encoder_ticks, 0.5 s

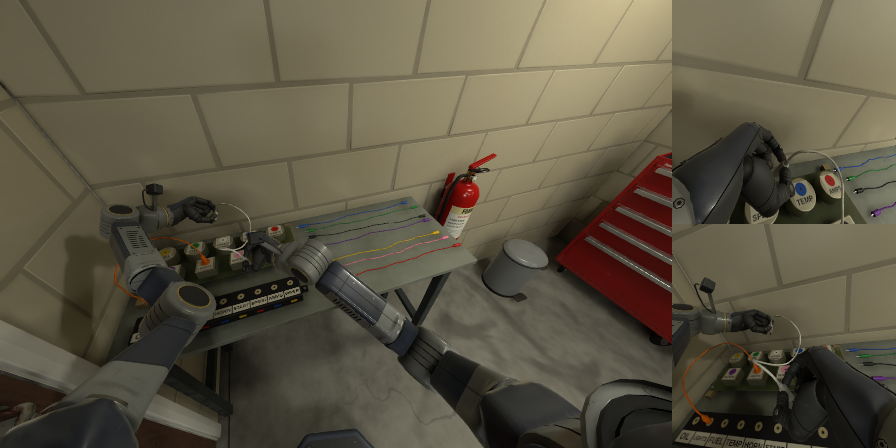R joints -7 39 -42 89 21 -55 69, 504 200 173, -3 78 -63, 100 8 6, 1, tips 17 34 106, 19 57 108, 7 44 65, -10 41 58, -21 40 52. L joints 14 64 41 43 23 -79 -13, 710 327 170, 20 -76 -62, -97 -23 -4, 1, tips 17 -34 106, 18 -57 108, 6 -44 64, -10 -42 58, -22 -41 53. Torso joints 607. Base. Camera 119 -4 626, 75 -6 -66, -8 -100 0
1968,2493,1566,3062,2284,1420,2832,1,17,34,106,19,57,108,7,44,65,-10,41,58,-21,40,52,2211,2771,2519,2532,2309,1153,1904,1,17,-34,106,18,-57,108,6,-44,64,-10,-42,58,-22,-41,53,607,0,0,2048

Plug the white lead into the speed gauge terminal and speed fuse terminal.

1972,2398,1531,2954,2256,1623,2807,0,18,37,105,20,53,106,7,44,65,-10,41,58,-21,40,52,2246,2743,2546,2418,2341,1231,1821,0,18,-38,105,19,-53,106,6,-44,64,-10,-41,58,-21,-40,53,607,0,0,2048
